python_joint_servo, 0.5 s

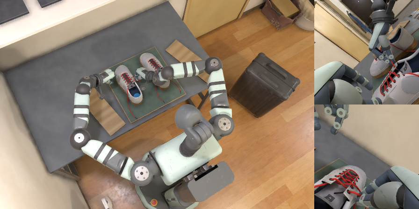R joints 99 31 80 108 52 34 -15, 557 -33 874, 14 34 -93, 99 -2 14, 0, tips 11 36 105, 14 43 105, 6 37 56, -8 35 50. L joints 99 37 85 74 42 -36 -108, 587 89 931, 5 -29 -96, -26 92 -29, 9, tips 13 -24 104, 13 -54 106, 5 -37 63, -8 -34 56. Torso joints 640. Base. Camera -30 280 2260, 27 -23 -94, -51 -86 6
right.servo_j([1.725, 0.548, 1.402, 1.879, 0.912, 0.592, -0.270])
right.gripper.move(0.000)
right.move_thumb(0.011, 0.036, 0.105)
right.move_index(0.014, 0.043, 0.105)
right.move_middle(0.006, 0.037, 0.056)
right.move_ring(-0.008, 0.035, 0.050)
left.servo_j([1.728, 0.654, 1.476, 1.296, 0.732, -0.623, -1.883])
left.gripper.move(0.009)
left.move_thumb(0.013, -0.024, 0.104)
left.move_index(0.013, -0.054, 0.106)
left.move_middle(0.005, -0.037, 0.063)
left.move_ring(-0.008, -0.034, 0.056)
torso.move(0.640)
base.move(0.000, 0.000, 0.000)

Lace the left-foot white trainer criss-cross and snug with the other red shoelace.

right.servo_j([1.716, 0.573, 1.392, 1.879, 0.825, 0.579, -0.380])
right.move_thumb(0.013, 0.046, 0.103)
right.move_index(0.016, 0.033, 0.102)
left.gripper.move(0.008)
left.move_thumb(0.013, -0.025, 0.105)
left.move_index(0.013, -0.055, 0.106)
left.move_middle(0.005, -0.037, 0.062)
